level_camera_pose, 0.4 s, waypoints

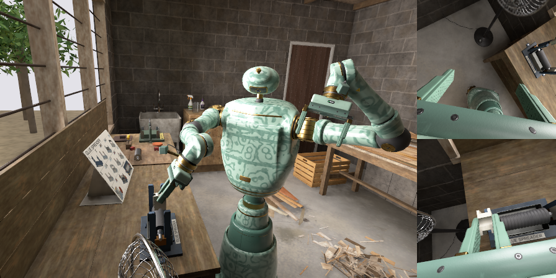R -139 392 676, -57 81 -14, -25 0 97, 21. L 347 174 695, -33 91 -26, -84 -16 52, 110. Base. Camera 616, 1 27 96, 100 -4 0
R465598419443581486475500597021 L587544424467591474416484552110 B500500500

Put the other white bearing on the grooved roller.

R465605419443581486475500597018
